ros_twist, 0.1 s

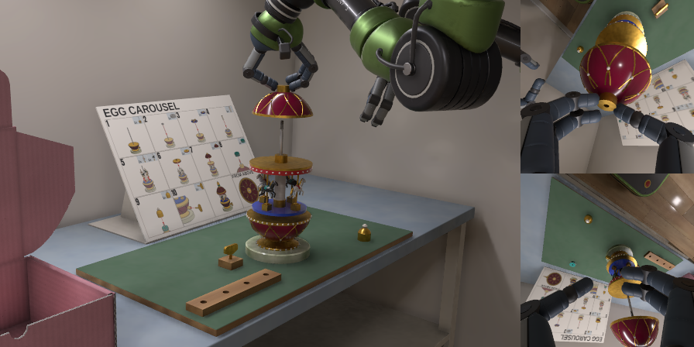R 416 -101 264, 28 20 -94, -57 82 0, 35, tips 0 -26 130, 12 26 131, -12 25 130. L 524 22 325, 17 -43 -89, 75 64 -16, 16, tips 0 17 129, 12 -18 131, -12 -14 129. Base. Camera -168 923 422, 62 -75 -22, -77 -64 3

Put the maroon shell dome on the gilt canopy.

right_twist: {linear: {x: 0.000, y: 0.000, z: 0.000}, angular: {x: 0.00, y: 0.00, z: 0.00}}
right_gripper: {position: 0.034}
right_thumb: {thumb_x: 0.000, thumb_y: 0.000, thumb_z: 0.000}
right_index: {index_x: 0.000, index_y: 0.000, index_z: 0.000}
right_middle: {middle_x: 0.000, middle_y: 0.000, middle_z: 0.000}
left_twist: {linear: {x: 0.001, y: -0.002, z: -0.019}, angular: {x: -0.08, y: -0.04, z: 0.00}}
left_gripper: {position: 0.001}
left_thumb: {thumb_x: 0.000, thumb_y: 0.000, thumb_z: 0.000}
left_index: {index_x: 0.000, index_y: 0.000, index_z: 0.000}
left_middle: {middle_x: 0.000, middle_y: 0.000, middle_z: 0.000}
cmd_vel: {linear: {x: 0.000, y: 0.000}, angular: {z: 0.00}}
